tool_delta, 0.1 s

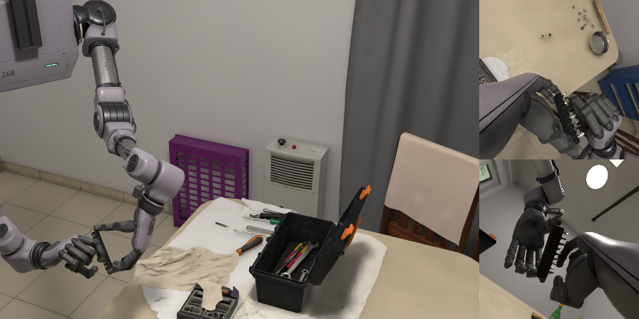R -326 913 1139, 84 39 -38, 38 -92 -11, 6, tips 15 31 108, 22 61 109, 5 44 74, -11 40 66, -27 37 59. L -318 895 1185, -91 40 -3, -36 -78 52, 87, tips 14 7 124, 25 -100 124, 5 -90 125, -14 -87 121, -36 -87 109. Base. Camera 1168, 0 48 88, 100 0 0

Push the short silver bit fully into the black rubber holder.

R491505499500500500499t500500500i500499500m500500500r500500500l500500500 L500500500500500500485t502484503i499515502m500501500r500500500l499500500 B500500500
